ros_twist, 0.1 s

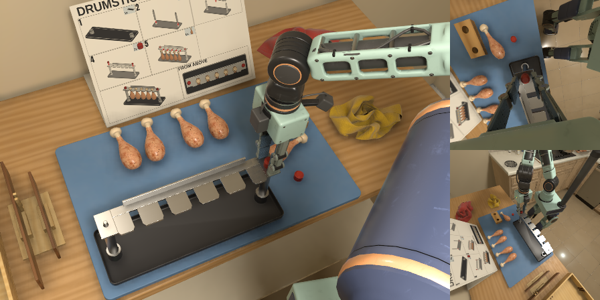R 341 160 182, 0 0 -100, -97 -25 0, 34. Base. Camera -194 403 1037, 55 -15 -82, -18 -98 6

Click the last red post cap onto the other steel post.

twist: {linear: {x: 0.008, y: -0.020, z: 0.076}, angular: {x: 0.00, y: 0.00, z: 0.00}}
gripper: {position: 0.034}
cmd_vel: {linear: {x: 0.000, y: 0.000}, angular: {z: 0.00}}
